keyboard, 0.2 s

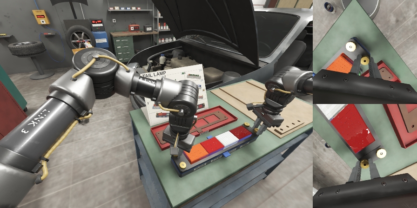R 498 485 449, 0 100 0, -5 0 100, 23. L 81 486 320, 0 100 0, -85 0 53, 23. Base. Camera 556, 0 59 81, 100 0 0

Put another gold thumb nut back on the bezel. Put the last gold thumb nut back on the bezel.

R> x22 L> f1 x23
